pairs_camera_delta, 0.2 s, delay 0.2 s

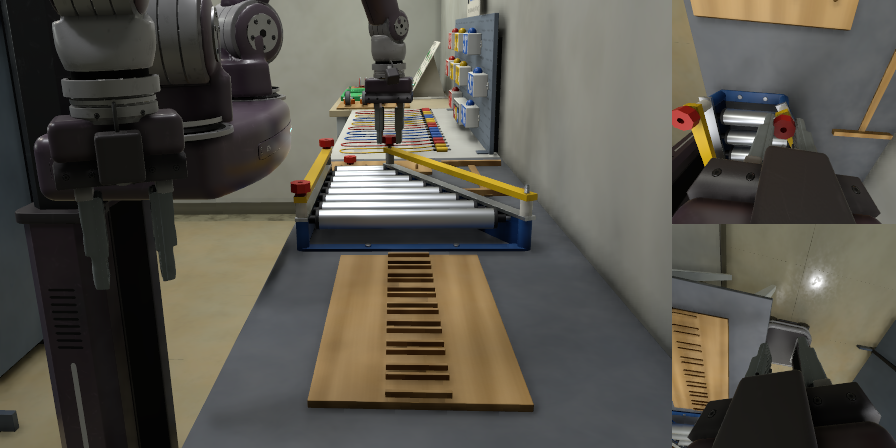R -164 34 534, 3 96 28, -95 12 -29, 40. L 112 -182 1375, 3 96 28, 98 2 -19, 29. Base. Camera 325, -3 -96 -28

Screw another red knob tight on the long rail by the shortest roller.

R: position x=+0 y=+0 z=+0 | L: position x=+0 y=+2 z=+1 rotation rx=+1.6 ry=+50.2 rz=+14.7 grip=-28 | base forward=+0 left=+0 turn_left=+0.0
